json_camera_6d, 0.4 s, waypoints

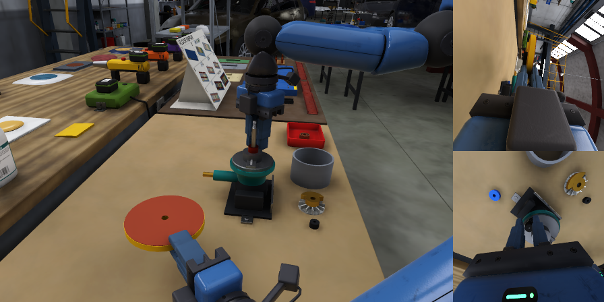R 69 -20 706, -1 89 45, 68 34 -65, 20. L -65 135 449, -51 -39 76, 1 -89 -45, 10. Base. Camera 416, 1 -90 -44
{"right": {"position": [0.069, -0.020, 0.706], "rotation": [0.735, -0.294, 0.611, 0.678, 0.336, -0.654], "gripper": 0.020}, "left": {"position": [-0.065, 0.135, 0.449], "rotation": [-0.857, 0.219, -0.466, 0.015, -0.894, -0.447], "gripper": 0.010}, "base": [0.000, 0.000, 0.000]}

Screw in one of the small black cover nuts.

{"right": {"position": [0.068, -0.021, 0.706], "rotation": [0.561, -0.363, 0.744, 0.828, 0.260, -0.497], "gripper": 0.033}, "left": {"position": [-0.064, 0.134, 0.449], "rotation": [-0.857, 0.218, -0.466, 0.017, -0.893, -0.449], "gripper": 0.000}, "base": [0.000, 0.000, 0.000]}
